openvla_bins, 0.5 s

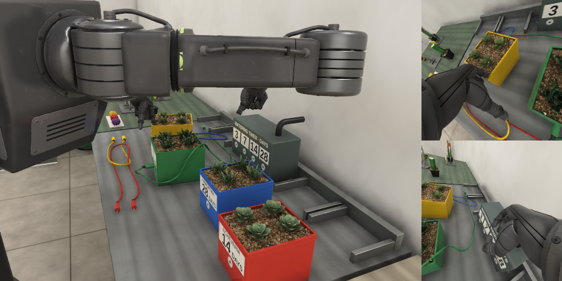R 87 -79 926, -34 81 48, 40 -34 85, 11, tips 14 23 90, 15 56 91, 5 36 62, -8 34 56, -18 33 51. L -206 -49 1047, 6 99 9, -26 10 -96, 57, tips 12 5 105, 13 -92 103, 5 -37 63, -8 -34 55, -18 -33 50. Base. Camera 1300, 1 -92 -38

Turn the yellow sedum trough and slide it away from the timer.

128 128 128 128 128 128 35 128 128 128 128 128 128 128 128 128 128 128 128 128 128 128 124 132 118 128 128 128 141 128 128 128 127 137 129 128 128 128 128 128 128 128 128 128 128 128 128
